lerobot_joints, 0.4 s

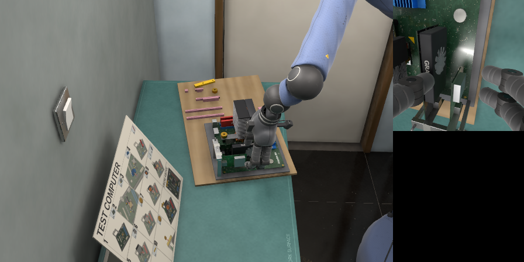R joints 129 -6 -119 87 -73 28 72, 784 153 900, 22 -20 -95, -20 95 -24, 58, tips 0 -42 176, 15 38 178, -15 38 178. Torso joints 423. Base. Camera 830 1218 1939, 8 -74 -67, -100 -9 -3
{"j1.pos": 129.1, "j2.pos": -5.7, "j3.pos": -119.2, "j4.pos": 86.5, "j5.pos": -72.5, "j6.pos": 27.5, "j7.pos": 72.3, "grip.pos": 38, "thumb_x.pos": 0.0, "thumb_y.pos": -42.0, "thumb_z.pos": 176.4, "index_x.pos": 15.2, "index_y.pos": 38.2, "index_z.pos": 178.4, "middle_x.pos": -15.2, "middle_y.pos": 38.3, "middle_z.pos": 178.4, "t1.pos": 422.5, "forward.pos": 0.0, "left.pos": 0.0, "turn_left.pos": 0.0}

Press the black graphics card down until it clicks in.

{"j1.pos": 127.2, "j2.pos": -2.5, "j3.pos": -118.4, "j4.pos": 89.0, "j5.pos": -68.4, "j6.pos": 25.9, "j7.pos": 74.4, "grip.pos": 26, "thumb_x.pos": 0.0, "thumb_y.pos": -10.4, "thumb_z.pos": 169.5, "index_x.pos": 15.2, "index_y.pos": 38.3, "index_z.pos": 178.4, "middle_x.pos": -15.2, "middle_y.pos": 38.4, "middle_z.pos": 178.3, "t1.pos": 421.2, "forward.pos": 0.0, "left.pos": -0.1, "turn_left.pos": 0.0}
